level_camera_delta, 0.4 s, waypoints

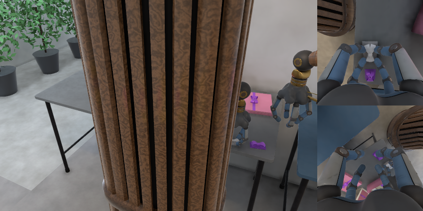R 568 669 959, 0 100 0, -96 0 26, 53, tips 0 -37 179, 36 0 179, 0 36 179, -36 0 178. L 362 835 1030, 0 100 0, -51 0 86, 39, tips 0 29 178, 29 0 178, 1 -30 179, -31 1 179. Base. Camera 858, -1 52 86, 100 3 0

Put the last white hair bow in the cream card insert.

R500500500500500500499t500500500i500500500m500500500r500500500 L500494500500500500481t500497499i496500499m499506498r505499499 B500500500
